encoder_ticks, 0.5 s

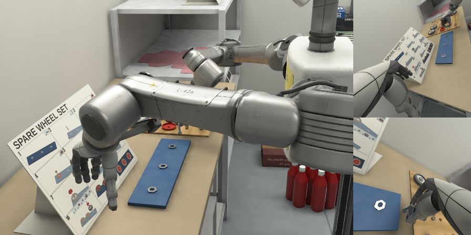R joints 52 61 -47 136 -136 108 -86, 480 -220 68, 3 -1 -100, 92 -40 3, 0, tips 18 42 122, 19 61 124, 7 49 68, -12 46 60. L joints 54 111 -48 120 124 -51 -23, 501 443 231, 0 0 -100, -71 70 0, 104, tips 9 10 133, 25 -112 135, 6 -113 135, -11 -113 131. Torso joints 653. Base. Camera 190 1121 708, 20 -89 -41, -98 -20 -4
2644,2740,1512,3597,504,3277,1071,0,18,42,122,19,61,124,7,49,68,-12,46,60,2661,3316,1504,3415,3459,1467,1788,104,9,10,133,25,-112,135,6,-113,135,-11,-113,131,653,0,0,2048

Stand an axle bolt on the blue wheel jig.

2885,2567,1266,3519,559,3305,1294,0,18,48,120,20,55,121,7,48,69,-12,46,60,2661,3317,1504,3415,3462,1469,1786,104,9,10,133,25,-112,135,6,-113,135,-11,-113,131,653,0,0,2048
